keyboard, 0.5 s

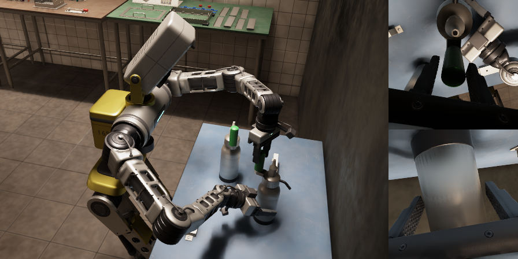R 289 970 936, 86 43 28, -31 0 95, 92. L 248 779 966, 0 100 0, -72 0 -69, 41. Base. Camera 1050, 2 57 82, 100 -3 0

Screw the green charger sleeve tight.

R> z16 L> a2 r28 w2
